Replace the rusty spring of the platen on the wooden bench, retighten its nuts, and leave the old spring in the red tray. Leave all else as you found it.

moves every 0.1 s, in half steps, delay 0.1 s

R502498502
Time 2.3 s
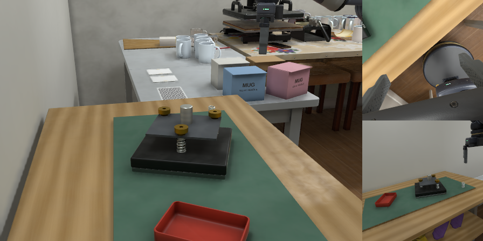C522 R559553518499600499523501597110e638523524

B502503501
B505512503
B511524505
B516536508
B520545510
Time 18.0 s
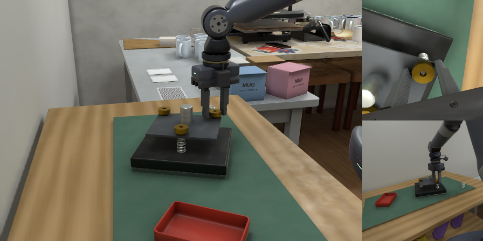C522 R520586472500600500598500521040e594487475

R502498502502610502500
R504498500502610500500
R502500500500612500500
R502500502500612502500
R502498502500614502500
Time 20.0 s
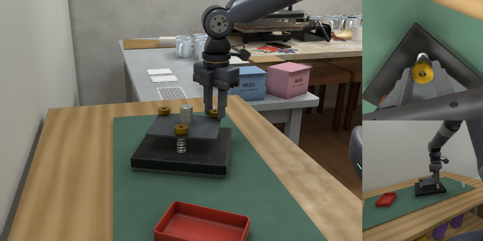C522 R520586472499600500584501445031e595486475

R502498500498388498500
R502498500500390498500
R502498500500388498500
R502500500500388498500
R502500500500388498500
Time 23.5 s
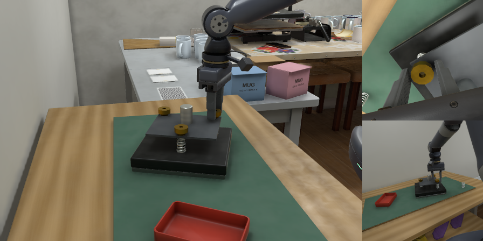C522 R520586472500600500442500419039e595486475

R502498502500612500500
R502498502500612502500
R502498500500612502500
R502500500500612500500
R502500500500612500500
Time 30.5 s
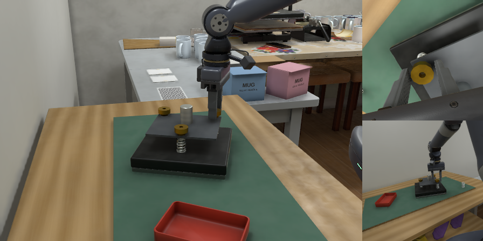C522 R520585473500600500451500413039e595486475

R502500500500612500500
R502500500500614500500
R502498502502614500500
R502498502502612502500
R502498500500610502500
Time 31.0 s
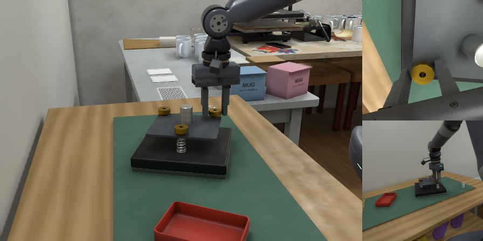C522 R520585473500600500400499510039e595486475

R502498500500610500500
R502500502500612500500
R502500500500612502500
R502498500500610502500
R502498500500614500500
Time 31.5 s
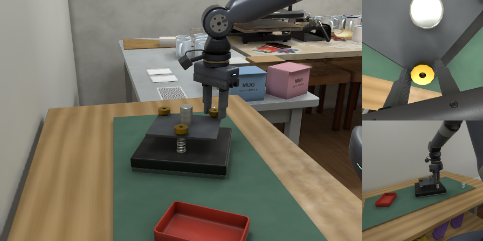C522 R520585472500600500450500587039e595486475

R502498502500610500500
R502498502502610500500
R502498502502612502500
R502500500500612502500
R504500500500610502500
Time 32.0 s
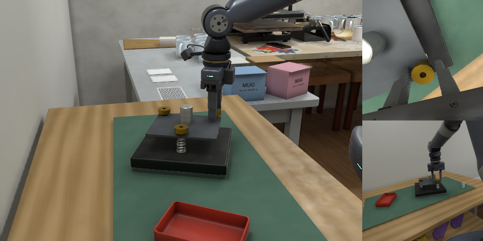C522 R520585473500600500550500587039e595486475

R502498500500610500500
R502498500500612500500
R502500502500610502500
R502500502500610502500
R502498500500610502500
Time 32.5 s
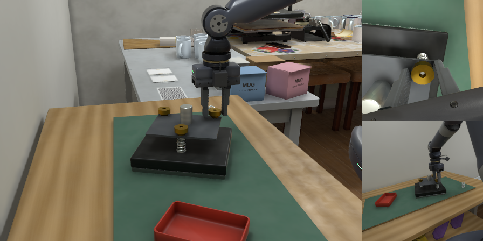C522 R521586473500600500600500501039e595486475

R502498500502614500500
R502498500502612500500
R502498502500612502500
R502498502500610502500
R502498502500602500500
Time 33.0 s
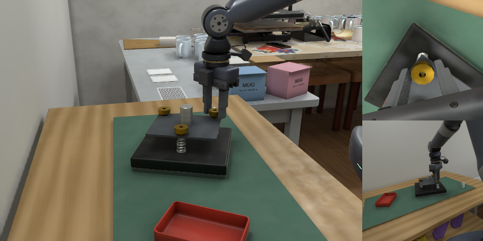C522 R521585473500600500550500413039e595486475

R502500500500564500500
hold
hold
R502498500500500500500
hold
hold
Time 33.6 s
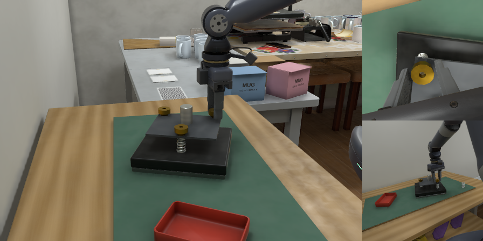C522 R521585472500600500524500403039e595487475

R502498502500500500461
hold
hold
hold
R502498500500492502500
R502498500500454500500
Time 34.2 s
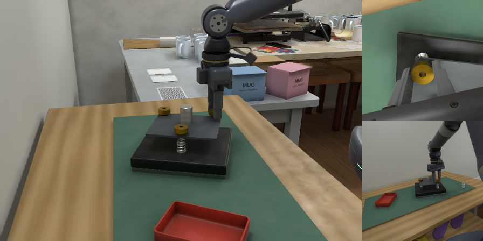C522 R521585473500600500524500403032e595486475

R502498500500412500500
R502500500500392500500
R502500500500390498500
R502500500500388498500
R502500500500390498500
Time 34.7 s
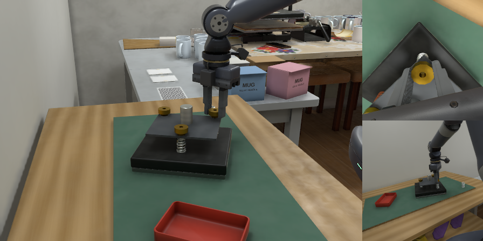C522 R520585473499600500589501455032e595486475

R502500500498390498500
R502500500500386498500
R502500500500386498500
R502500500500390496500
R502500500500390496500
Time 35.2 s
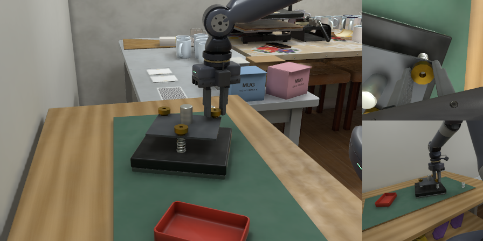C522 R520585473499600500584501555032e595486475

R502500500500388496500
R502500500500386496500
R502500500502386496500
R502500500502390498500
R502500500502388498500
